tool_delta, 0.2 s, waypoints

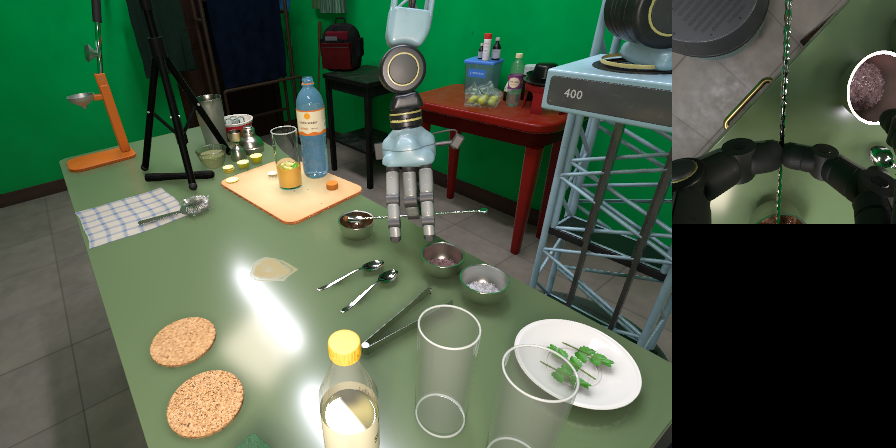R 133 418 722, 9 97 -21, -23 -18 -96, 0, tips 0 -12 159, 30 95 176, 0 7 160, -30 95 176. Camera 475, -3 51 86, 100 7 0

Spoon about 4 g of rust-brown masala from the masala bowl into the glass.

R503501497500497499500t500510495m500477480r500501499
